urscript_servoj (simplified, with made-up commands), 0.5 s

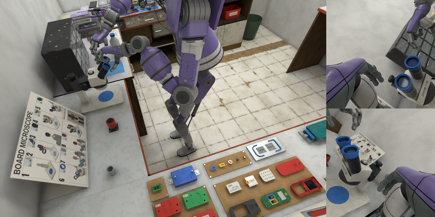R joints 60 79 -73 120 41 -16 31, 439 -221 973, 28 19 -94, 77 54 34, 53, tips 15 13 125, 24 80 126, 6 81 125, -10 40 66. L joints 24 24 -40 142 -7 -70 11, 410 28 1049, 60 -1 -80, -66 57 -50, 55, tips 15 -12 124, 23 -82 125, 6 -82 126, -10 -40 66. Torso joints 508. Base. Camera 317 830 1584, -13 -63 -77, -95 29 -8
right: servoj([1.0449, 1.3722, -1.2771, 2.0921, 0.7232, -0.2854, 0.5397])
right: rq_move(115)
right: set_thumb([0.015, 0.013, 0.125])
right: set_index([0.024, 0.080, 0.126])
right: set_middle([0.006, 0.081, 0.125])
right: set_ring([-0.010, 0.040, 0.066])
left: servoj([0.4251, 0.4214, -0.6922, 2.4752, -0.1247, -1.2140, 0.1930])
left: rq_move(108)
left: set_thumb([0.015, -0.012, 0.124])
left: set_index([0.023, -0.082, 0.125])
left: set_middle([0.006, -0.082, 0.126])
left: set_ring([-0.010, -0.040, 0.066])
set_torso([0.508])
set_base([0.000, 0.000, 0.0000])

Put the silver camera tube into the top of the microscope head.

right: servoj([1.0459, 1.3720, -1.2787, 2.0909, 0.7263, -0.2853, 0.5372])
right: rq_move(114)
right: set_index([0.024, 0.081, 0.126])
right: set_ring([-0.010, 0.040, 0.065])
left: servoj([0.3659, 0.6805, -0.4240, 2.3426, 0.1859, -1.0087, 0.2659])
left: rq_move(102)
left: set_thumb([0.015, -0.011, 0.124])
left: set_index([0.023, -0.083, 0.125])
left: set_middle([0.006, -0.083, 0.125])
set_base([0.000, 0.000, -0.0001])
